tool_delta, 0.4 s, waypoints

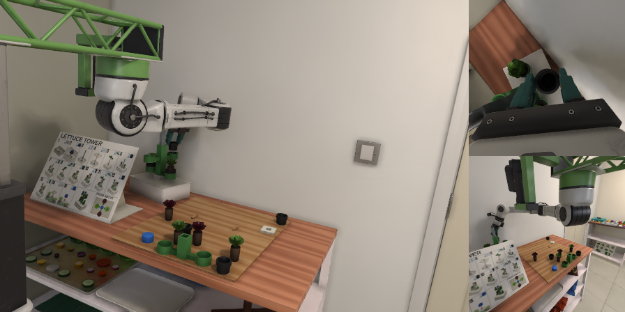R -255 323 1680, -28 87 41, 82 0 57, 44. Base. Camera 570, 2 21 98, 100 -10 0

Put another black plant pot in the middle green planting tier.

R488500519500500500498 B500500500
